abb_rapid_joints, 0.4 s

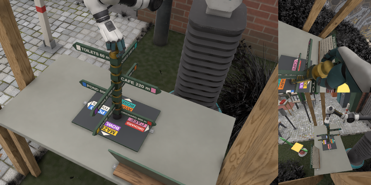R joints 76 28 42 46 -108 -65, 598 -413 459, 0 0 -100, 54 84 0, 43, tips 15 18 125, 24 76 126, 7 75 126, -10 40 66, -21 39 60. Torso joints 448. Base. Camera 1460 -90 1187, -66 -16 -73, -28 96 4
MoveAbsJ [76.0,28.0,41.6,46.0,-107.8,-65.4], vmax, fine, tool0;
g_MoveTo 42.5;
Set_thumb [15.2,17.7,124.7];
Set_index [24.0,75.8,125.6];
Set_middle [6.6,74.7,125.6];
Set_ring [-10.0,40.2,66.1];
Set_little [-21.0,39.3,59.9];
Set_torso [447.5];
Set_base [0.0,0.0,0.0];

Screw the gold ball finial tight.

MoveAbsJ [65.6,29.9,60.3,48.1,-105.1,-45.8], vmax, fine, tool0;
g_MoveTo 22.9;
Set_thumb [15.2,19.5,124.2];
Set_index [24.1,69.4,125.1];
Set_middle [6.6,70.9,125.4];
Set_little [-20.6,39.4,60.0];
Set_base [-0.1,0.0,0.0];
